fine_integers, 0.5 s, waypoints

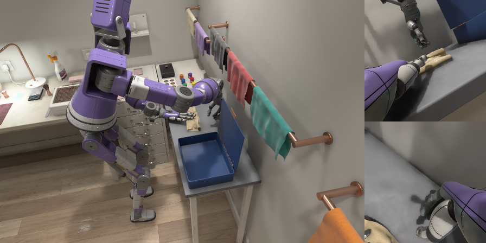R 530 -10 794, -50 0 -86, 86 9 -50, 22, tips 15 28 124, 21 65 126, 4 65 125, -13 65 122. L 355 60 682, 45 -22 -87, -88 7 -47, 28, tips 56 -104 75, 26 -140 101, 4 -153 102, -18 -145 97. Base. Camera 232 -1137 1757, 8 75 -65, 99 -16 -6
52996,-958,79387,-18321,-19998,4951,2222,1481,2787,12438,2105,6504,12569,371,6512,12546,-1298,6544,12188,35484,6002,68193,-18841,21470,-7101,2802,5587,-10380,7455,2632,-14039,10086,406,-15327,10187,-1798,-14536,9730,0,0,0

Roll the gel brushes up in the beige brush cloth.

52999,-955,79387,-18319,-19997,4951,2236,1544,2731,12471,2104,6514,12570,373,6522,12547,-1296,6549,12185,37614,5858,68196,-18844,21473,-7089,2784,5580,-10391,7449,2705,-14316,9720,405,-15309,10209,-1729,-14536,9720,1,-10,0
